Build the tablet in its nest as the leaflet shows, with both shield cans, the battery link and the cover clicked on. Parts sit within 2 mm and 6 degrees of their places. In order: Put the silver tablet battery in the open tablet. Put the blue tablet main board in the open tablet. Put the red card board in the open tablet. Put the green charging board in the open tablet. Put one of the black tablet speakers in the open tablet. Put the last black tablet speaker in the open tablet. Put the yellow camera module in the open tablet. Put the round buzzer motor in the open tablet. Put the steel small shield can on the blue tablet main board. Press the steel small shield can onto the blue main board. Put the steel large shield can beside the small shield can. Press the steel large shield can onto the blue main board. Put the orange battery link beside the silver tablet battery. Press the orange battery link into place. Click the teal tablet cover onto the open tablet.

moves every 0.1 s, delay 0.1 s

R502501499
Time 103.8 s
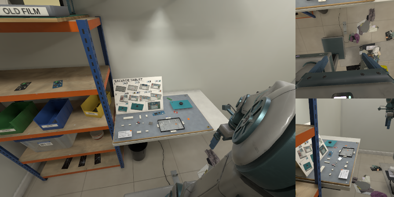C538 R586621325500600500599500516110e538523266

R498503502
R493505505
R480509509
R468513514
R458517519
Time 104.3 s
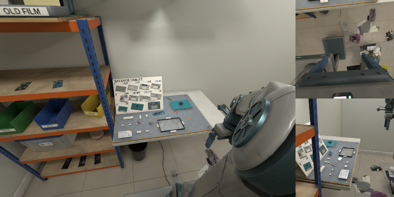C538 R578624329500600500599500516110e538523266

R454519521
R452520521
R451519521
R451519522
R451519522
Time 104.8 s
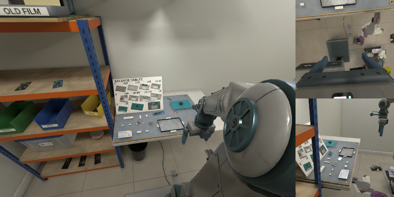C538 R553633339501600499599499516110e537523271

R451519522
R451519522501500501500
R451519522
R451519522
R450519522
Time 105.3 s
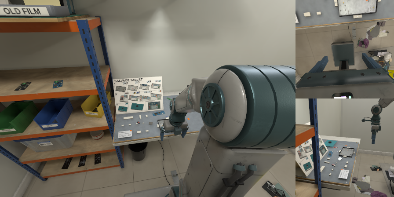C538 R528642349501600500599499516110e534524285

R451519522
R451519521
R451519521
R451519521
R451519522
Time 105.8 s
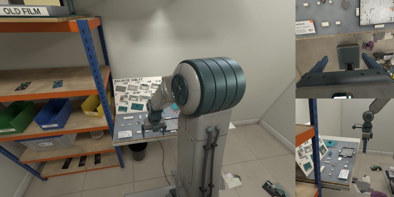C538 R503651359501600500599500516110e526529303

R452519522
R451519521
R451519521
R451518521
R453519521
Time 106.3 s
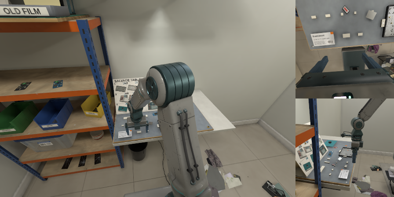C538 R478660370501600500599499516110e513538318

R455520520
R461520517
R469520513
R480517509
R490514505
